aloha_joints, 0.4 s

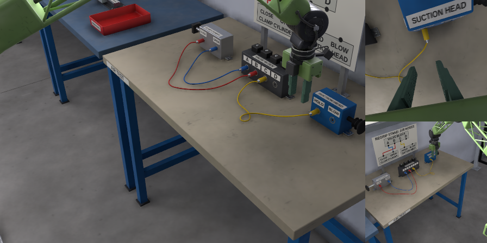R joints 15 62 70 0 48 -17, 1032 -267 109, 1 0 -100, 2 -100 0, 42. Torso joints 795. Base. Camera 194 -1096 853, 39 72 -58, 86 -51 -5
[0.268, 1.078, 1.216, 0.002, 0.836, -0.291, 0.40, 0.795, 0.000, 0.000, 0.000]

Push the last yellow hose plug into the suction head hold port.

[0.266, 0.906, 1.516, 0.001, 0.720, -0.288, 1.00, 0.795, 0.000, 0.000, 0.000]
